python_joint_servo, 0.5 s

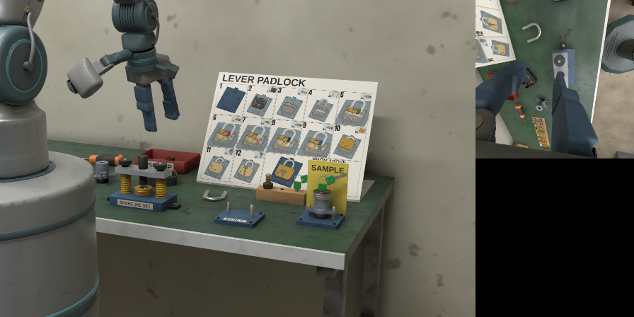R joints -7 22 127 -3 18 -69, 498 57 190, 22 1 -98, -96 19 -21, 50. Torso joints 248. Base. Camera -743 -943 518, 82 51 -25, 53 -85 1
arm.servo_j([-0.130, 0.385, 2.221, -0.052, 0.311, -1.207])
arm.gripper.move(0.050)
torso.move(0.248)
base.move(0.000, 0.000, 0.000)

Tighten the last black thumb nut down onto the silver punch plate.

arm.servo_j([0.027, 0.234, 2.265, -0.014, 0.213, -1.196])
